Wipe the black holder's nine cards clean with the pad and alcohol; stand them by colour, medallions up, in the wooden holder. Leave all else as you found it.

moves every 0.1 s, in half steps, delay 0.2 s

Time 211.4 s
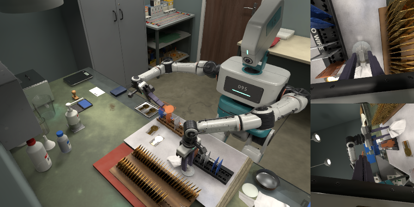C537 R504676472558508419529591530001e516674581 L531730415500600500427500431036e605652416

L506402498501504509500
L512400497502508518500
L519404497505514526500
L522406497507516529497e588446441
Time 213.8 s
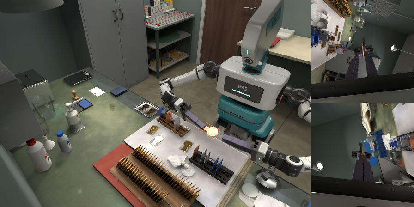C537 R550676429558509419529591531001e513695554 L567676413421504562471409469018e694679388

B500500499
B500500490
B500500475
R498500501 L498500501 B500500460
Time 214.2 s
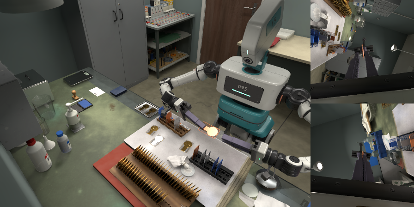C537 R550676429558509419529591531001e513695554 L567676413422505562471409469018e693679388

B500500447
R499500503 L498500501 B500500438
R499500503 B500500433
L498500501 B500500432
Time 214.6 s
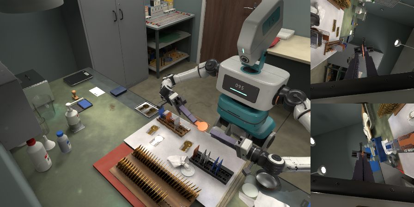C537 R540676441546509412533591526001e519695568 L555676423431505572467409474018e679679382

B500500436
B500500444
L502500499 B500500455
B500500469
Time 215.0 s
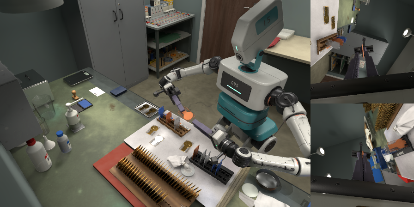C537 R528676462528509404538591519001e533695590 L538676441447505584462409481018e652679375

R501500497 B500500485
L502500496
R501500497
hold
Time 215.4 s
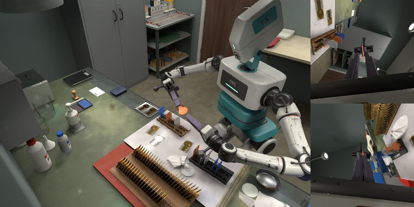C537 R524676471520509402539591516001e542695600 L533676449454505588461409484018e638679374

hold
L495500511
L489500524
L485500539e477520508
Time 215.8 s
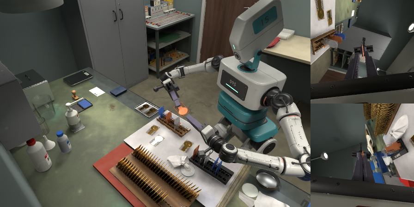C537 R525676470520509402539591516001e542695600 L534676448453505588461409484018e639679374

L482498545e470528513
L483500540e473522510
L487500528e481514508
L493500514
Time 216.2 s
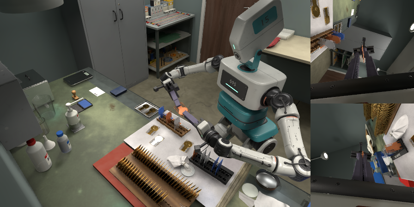C537 R524676470520509402539591516001e542695600 L530676457453505588461409484018e634683376

hold
hold
L500500500500500500482
hold
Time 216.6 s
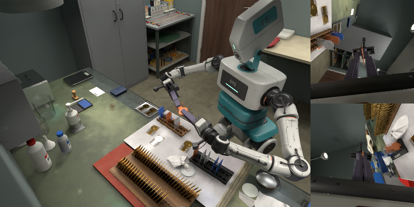C537 R524676470520509402539591516001e542695600 L529676460453505588461409484018e631685377

hold
hold
hold
hold
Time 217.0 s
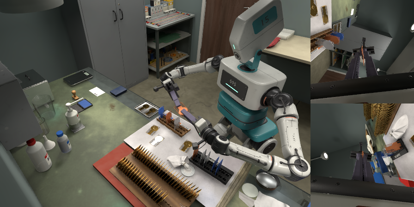C537 R525676470520509402539591516001e542695600 L529676460453505588461409484006e631685377

hold
hold
R500498500500500500515
hold
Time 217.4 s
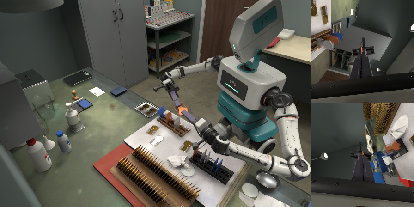C537 R525676470520509402539590516001e542695600 L529676460453504588461409484001e631685377

hold
hold
hold
R500502500
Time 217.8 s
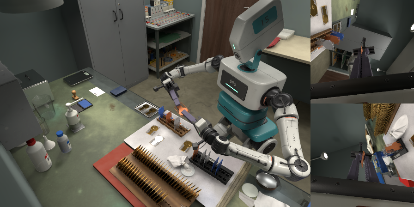C537 R524676470520509402539590517016e542694600 L529676460453504588461409484001e631685377

R495502511
R488500529
R477504549502498503500
R468504564506496508500
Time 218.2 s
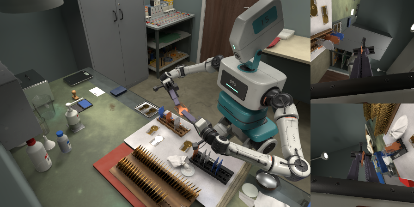C537 R524676472520509402539591516016e542695600 L529676460453505588461409484001e631685377

R463510563515492516500 L499502506493500497500
R461516550528484527500 L497508517482500495500
R459520539534478537500 L494514530469502489500
R458522538537478538500 L490522543456502484500
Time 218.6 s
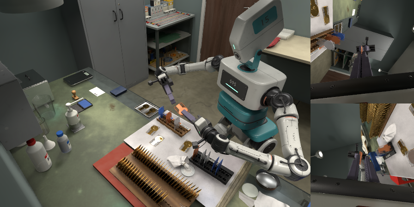C537 R517677485524519405530592526016e544691605 L529676461453509588459409488001e630684377

R456524539538478539500 L490524550446502480500
R454524540538478539500 L490524550445502479500
R453522538538478539500 L489524545445502479500
R452520539538480539500 L490522543445502482500
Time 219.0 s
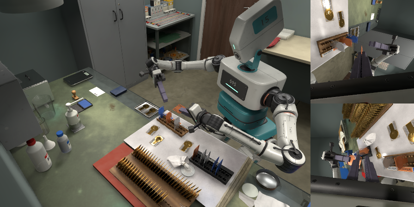C537 R507682493529552419496585553016e535682598 L527681471459544580449416519001e619669377

R451520542537480541500 L492520542445502482500e411404569
R451520542537478541500 L492520542445502482500e411402590
R450518540539478541500 L492518542445502482500
R448516541539478541500 L492516542446502480500
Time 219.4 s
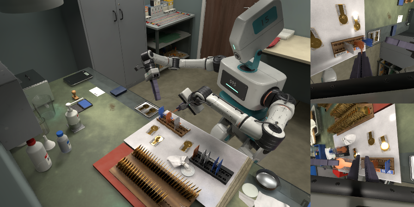C537 R496687502520579442463561570016e528672589 L525686480469578554438440551001e599649388

R447514543537478541500 L493514540446502480500
R447514543537480541500 L492514542445504482500
R452510536533482536500e497474495 L494510538451504484500
R464506529525486527500 L497506528463502488500
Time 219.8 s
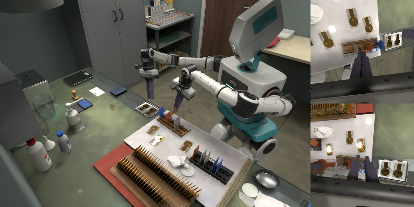C537 R485690512501595469437524574016e525664583 L523690489484597517433476570001e582632415

R478504517517490518500 L498504516478502493500
R490502507 L498502508491500497500
hold
hold
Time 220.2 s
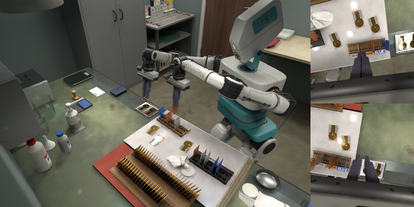C537 R478692517486598485428500569016e525660582 L522691494493599493433500574001e575629440

hold
hold
L500520500
L501544502e496512493
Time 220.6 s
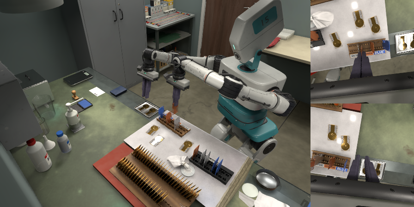C537 R478691517486598485428500569016e525660582 L522691494493599493433500574001e575629442

L501568502
L500580500
L500574500
L500558500
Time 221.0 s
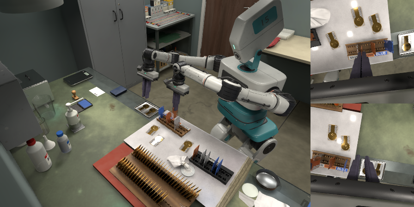C537 R478691517486598485428500569016e525660582 L522702495493599493433500574001e574632440

L500542500
L500532500
L500524500
L500518500e500500500
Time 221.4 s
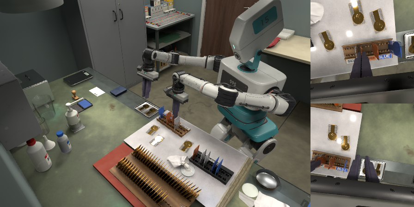C537 R478692517486598485428500569016e525660582 L522714494493599493433500574001e572639439

Le501496502
hold
L501500502
hold
